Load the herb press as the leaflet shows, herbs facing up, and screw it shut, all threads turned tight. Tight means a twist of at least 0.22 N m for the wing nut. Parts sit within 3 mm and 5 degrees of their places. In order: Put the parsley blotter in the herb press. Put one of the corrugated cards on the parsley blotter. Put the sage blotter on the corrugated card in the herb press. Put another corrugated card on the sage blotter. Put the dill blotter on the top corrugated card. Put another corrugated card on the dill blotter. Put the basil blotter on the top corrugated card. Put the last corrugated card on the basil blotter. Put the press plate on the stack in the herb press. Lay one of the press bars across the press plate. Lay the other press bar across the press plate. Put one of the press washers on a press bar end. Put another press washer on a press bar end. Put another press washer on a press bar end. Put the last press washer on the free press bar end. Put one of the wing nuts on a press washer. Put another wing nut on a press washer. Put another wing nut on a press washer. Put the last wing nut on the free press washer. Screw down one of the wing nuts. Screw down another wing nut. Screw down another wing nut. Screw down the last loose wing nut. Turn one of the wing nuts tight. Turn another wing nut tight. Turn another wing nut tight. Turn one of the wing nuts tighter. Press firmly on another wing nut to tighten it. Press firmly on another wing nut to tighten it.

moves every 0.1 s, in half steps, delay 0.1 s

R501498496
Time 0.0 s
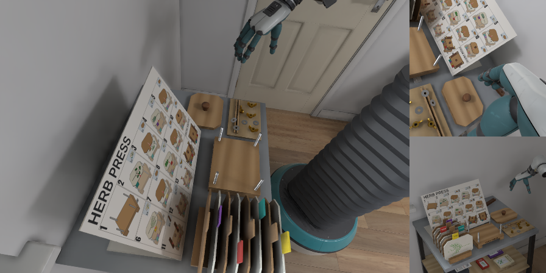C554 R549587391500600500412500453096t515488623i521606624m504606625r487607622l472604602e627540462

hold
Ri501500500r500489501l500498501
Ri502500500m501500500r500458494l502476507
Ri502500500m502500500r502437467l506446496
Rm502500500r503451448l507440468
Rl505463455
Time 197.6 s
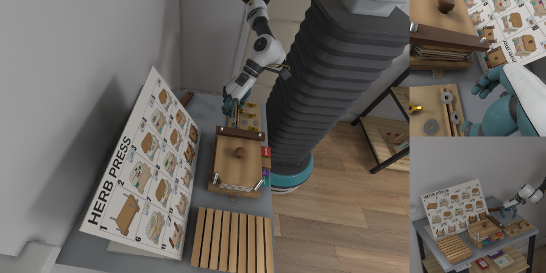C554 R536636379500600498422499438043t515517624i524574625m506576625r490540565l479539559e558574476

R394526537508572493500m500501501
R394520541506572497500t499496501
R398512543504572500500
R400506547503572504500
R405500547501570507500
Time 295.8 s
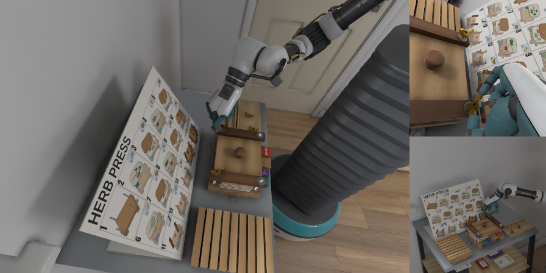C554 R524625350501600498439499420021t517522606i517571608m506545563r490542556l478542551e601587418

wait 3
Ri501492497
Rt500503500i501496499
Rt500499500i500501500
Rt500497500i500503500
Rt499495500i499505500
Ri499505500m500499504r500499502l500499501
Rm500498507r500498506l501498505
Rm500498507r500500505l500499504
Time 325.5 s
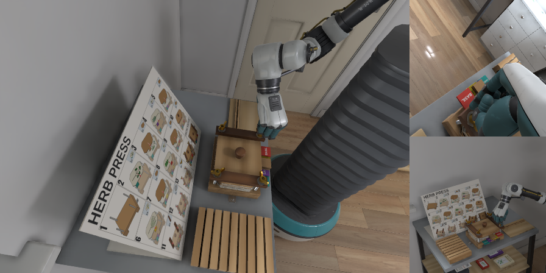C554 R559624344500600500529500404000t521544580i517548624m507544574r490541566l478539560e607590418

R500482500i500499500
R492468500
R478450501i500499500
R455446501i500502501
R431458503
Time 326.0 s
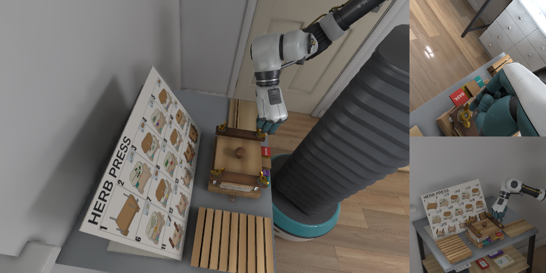C554 R556617344500600500529500404000t521544580i518546624m507544574r490541566l478539560e603588419

R410480502
R398506503
R402526504
R418538504
R441538502499500502500
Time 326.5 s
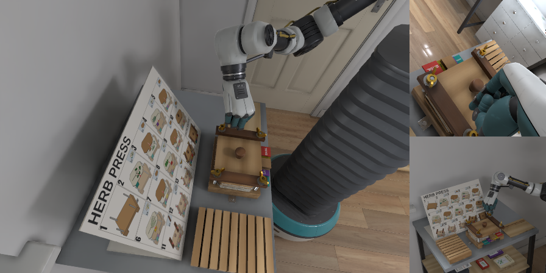C554 R532617345501600500529500404000t521544580i518547624m507544574r490541566l478539560e589580411

R467532500
R488518501
R500506502
hold
hold
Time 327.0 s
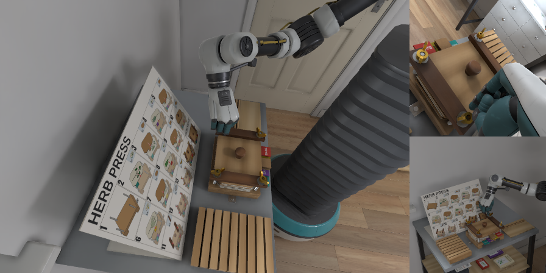C554 R526623345500600500529500404000t521544580i518547624m507544574r490541566l478539560e585578405

hold
R482496500
R467494506
R468494522
R484496543
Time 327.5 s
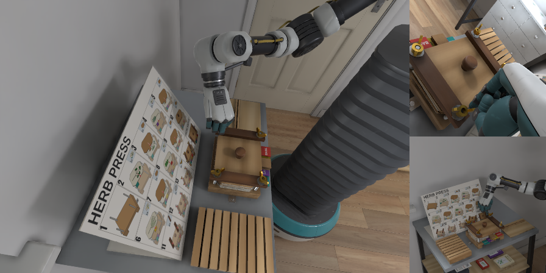C554 R522623346500600500529500404000t521544580i517549625m507544574r490541566l478539560e583576403

R510496547i500499500
R536498538i500497499
R552498510i500495498
R557500482
R535498458i500497499
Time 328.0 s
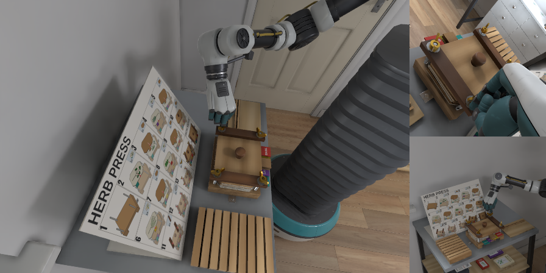C554 R525623353499600500529500404000t521544580i518545623m507544574r490541566l478539560e585577413

R506500449i500500501
R475498459
R456498480i499504502
R455496511i499506502
R470498536
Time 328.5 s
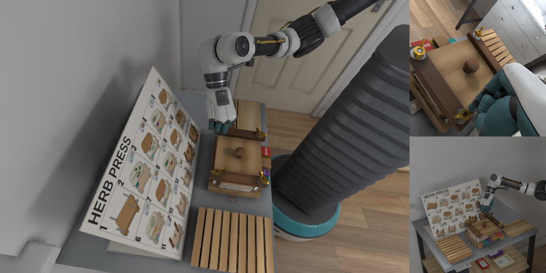C554 R523623345500600500529500404000t521544580i518546624m507544574r490541566l478539560e584577403

R499498548
R528498545i499500500
R548496521i500496499
R558498494
R549498465
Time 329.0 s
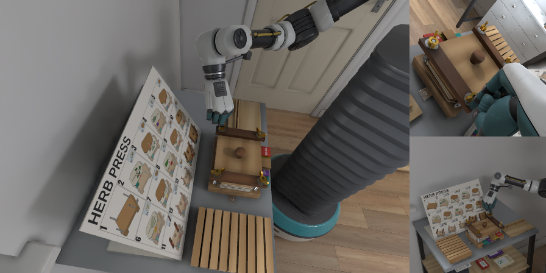C554 R524623354499600500529500404000t521544580i517548625m507544574r490541566l478539560e584576412

R520498450
R486498452
R461498468i499504501
R452498499i499505502
R461498526
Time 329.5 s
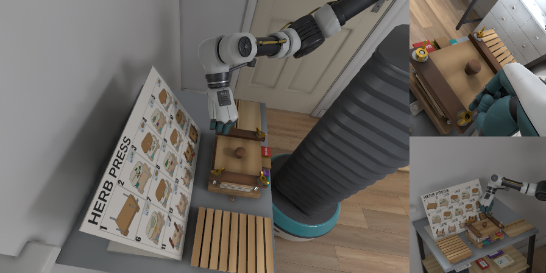C554 R524623345500600500529500404000t521544580i517546624m507544574r490541566l478539560e585577404

R487496547i499504501
R514496550
R541496533
R553498505
R550498475
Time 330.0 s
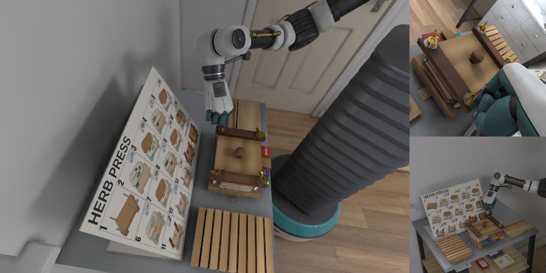C554 R524623354499600500529500404000t521544580i517549625m507544574r490541566l478539560e584576411

R534500454
R500498451i499503501
R473498459i499503501
R457496486i499504501
R456496515
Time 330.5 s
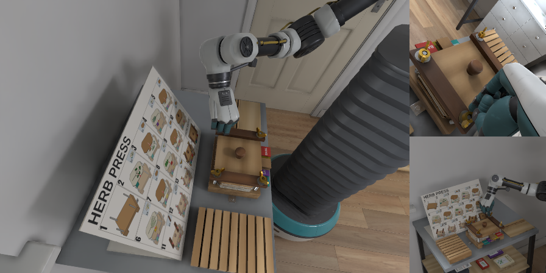C554 R525624345500600500529500404000t521544580i518545624m507544574r490541566l478539560e586578405

R475496539i499504501
R500498549i499505502
R530498540i499505501
R548498521i499502501
R557498490
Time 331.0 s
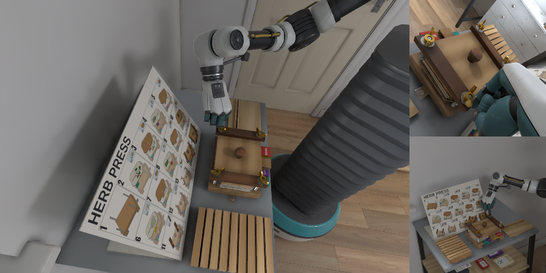C554 R522623353499600500529500404000t521544580i517550625m507544574r490541566l478539560e583575410

R547498464i500501500
R513498452i499501500
R485500454i499504501
R480498470i499506502
hold
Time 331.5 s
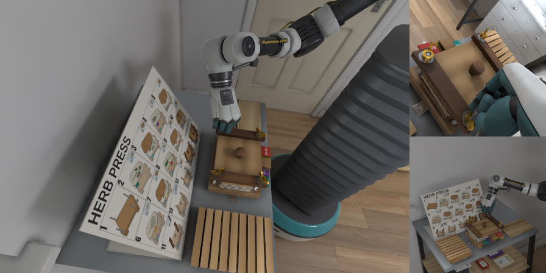C554 R526624346500600500529500404000t521544580i517546624m507544574r490541566l478539560e586578406

Ri499506502
Ri499505502
Ri499503501
Ri501494498
hold
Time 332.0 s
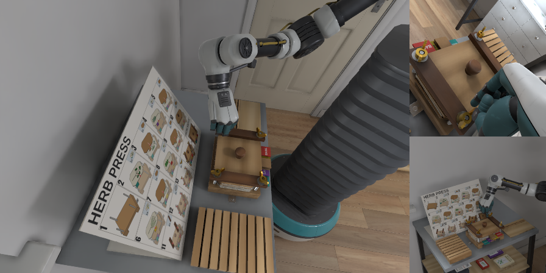C554 R525624345500600500529500404000t521544580i516554626m507544574r490541566l478539560e586578404

Ri500498500
R504496501
Ri500499500
Ri501496499
hold
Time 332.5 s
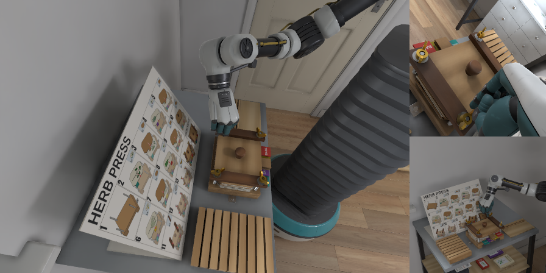C554 R526624345500600500529500404000t521544580i517550625m507544574r490541566l478539560e586578404

Ri501496499
R502492500i500497499
R501482498
R499466488500504500500
R496448474500508500500
R494444452500514500500i500501500
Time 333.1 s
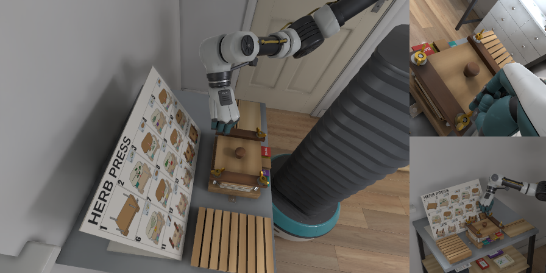C554 R525621344500600500528500404000t521544580i517546624m507544574r490541566l478539560e585578404

R490452428500520500500
R486468409502524500500
R483482397502528500500i500502501
R482498393500530502500i500502501
R484512401500528502500
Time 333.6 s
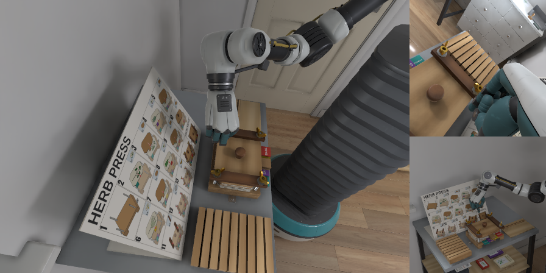C554 R522612326501600500511500401000t521544580i518545624m507544574r490541566l478539560e584575387

R488526417500524502500i499502500
R491542438500518502500
R495546464499512502500
R500538484i500502501
R503522495i500502501
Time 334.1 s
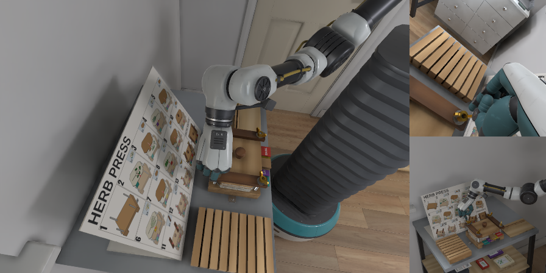C554 R518620306501600501492501400000t521544580i518546624m507544574r490541566l478539560e586569369

hold
hold
hold
R485498514500502500500
R472498528
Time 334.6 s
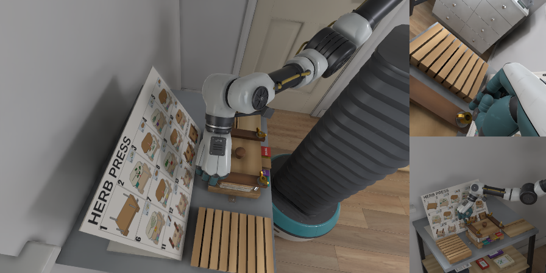C554 R518623306500600500492500400000t521544580i518548624m507544574r490541566l478539560e587569369

R482496544
R510498547
R535500535i500498499
R552498512i500496499
R551500483i500496499
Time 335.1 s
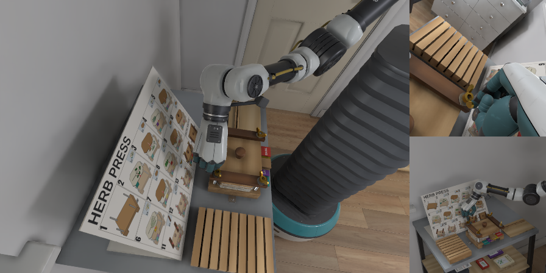C554 R517623314499600500490500400000t521544580i517551625m507544574r490541566l478539560e586573376

R539500457i500499500
R508500449i500499500
R479498456
R459496483
R454496513
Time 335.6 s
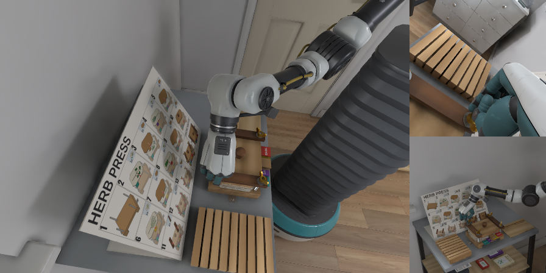C554 R520623306501600500491500400000t521544580i518544623m507544574r490541566l478539560e589572370

R471496540
R496496552i499503501
R528498545
R547498525
R552498493
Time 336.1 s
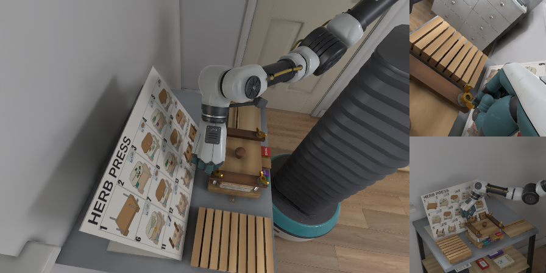C554 R517623314500600500490500400000t521544580i517551625m507544574r490541566l478539560e586572375

R547500466
R520500450i500498499
R490498451
R464496472
R452496499i499507503
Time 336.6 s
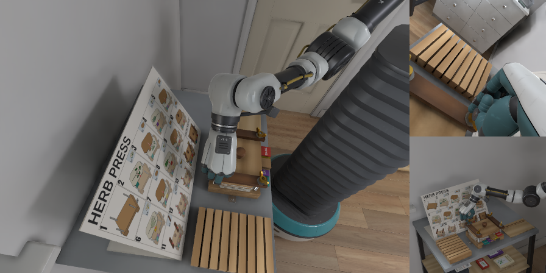C554 R521623306500600500491500400000t521544580i518543623m507544574r490541566l478539560e589573371

R462496530
R483496549i499504501
R516498550
R540498536i500498499
R553498505
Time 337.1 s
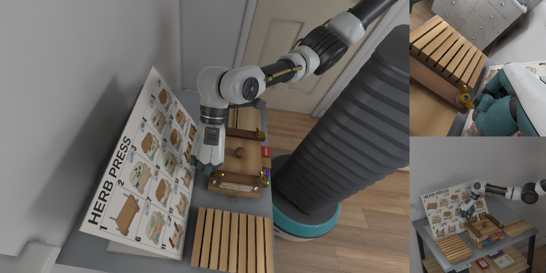C554 R516623313500600500491500400000t521544580i517550625m507544574r490541566l478539560e585570374

R550498477i500498500
R528498456
R502498448
R474498461i499503501
R457498484i499505502
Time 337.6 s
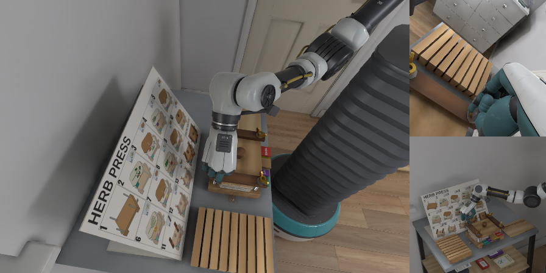C554 R521624307500600500491500400000t521544580i518543622m507544574r490541566l478539560e590574372

R457496519i499505502
R473496542
R502496551i499504501
R529496544
R550498519i500499500
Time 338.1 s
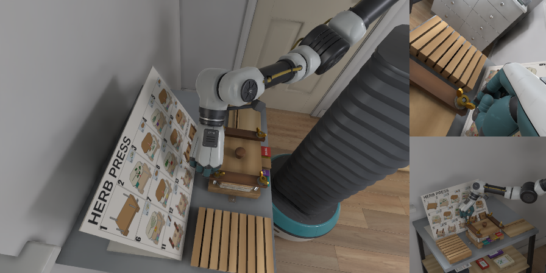C554 R515624313500600500491500400000t521544580i517552626m507544574r490541566l478539560e584569373

R553498491i500499500
R542498461i500498499
R518498446
R485498454
R465498474i499503501
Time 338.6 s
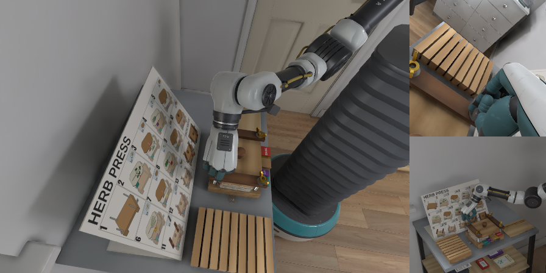C554 R522624308500600500491500400000t521543580i518544623m507544574r490541566l478539560e590575373

R469496491
Ri499504501
R499494502i499504501
Ri499505502
hold
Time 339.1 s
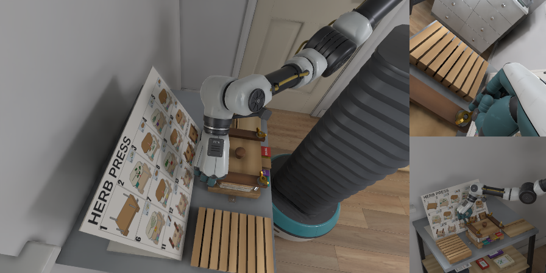C554 R517624306500600500491500400000t521543580i518546624m507544574r490541566l478539560e586568368

Ri499505502
R504492499i499504501
R506484499500498500500
R515474501500490500500i500498500
R529464501500480500500
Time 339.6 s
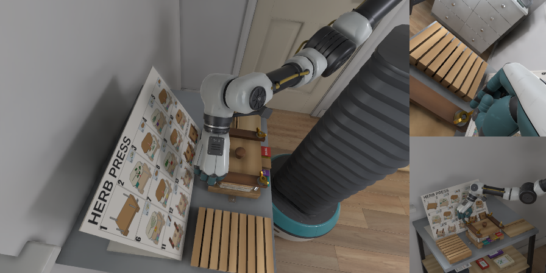C554 R517622306500600500492500400000t521544580i517551625m507544574r490541566l478539560e586568368

R545460499500468500500i501497499
R559460498500454500500
R570466499500444500500
R574470500500440500500
R576476500500440500500i499502501
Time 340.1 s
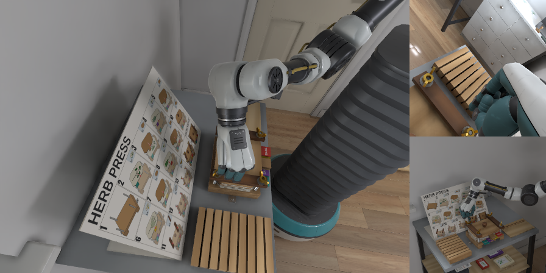C554 R530614306499600500528500404000t521544580i518546624m507544574r490541566l478539560e588571369

R576484498500440500500
R576496498501440498500
R574508498501442498500
R565524498500450498500
R551544500500462500500
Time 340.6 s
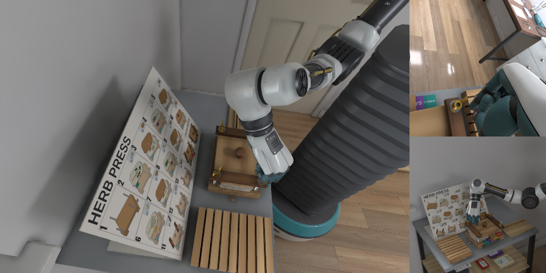C554 R548613305499600500571500430000t521544580i517548625m507544574r490541566l478539560e592572365

R533548500500474500500
R521536501500486500500
R508518500
R504508501
R502500500500500500500
